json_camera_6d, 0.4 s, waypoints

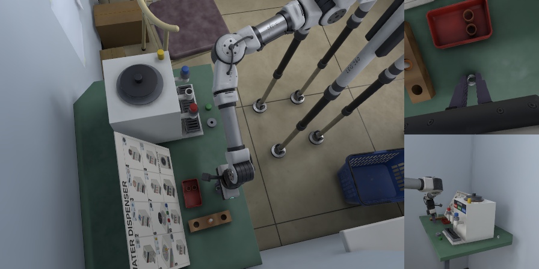R 61 195 1106, -25 37 89, -20 -92 33, 17. Base. Camera 1121, 5 -35 -94
{"arm": {"position": [0.061, 0.195, 1.106], "rotation": [-0.948, 0.100, -0.302, -0.202, -0.923, 0.328], "gripper": 0.017}, "base": [0.000, 0.000, 0.000]}

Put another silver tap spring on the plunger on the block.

{"arm": {"position": [0.051, 0.221, 1.041], "rotation": [-0.948, 0.100, -0.302, -0.202, -0.923, 0.328], "gripper": 0.009}, "base": [0.000, 0.000, 0.000]}
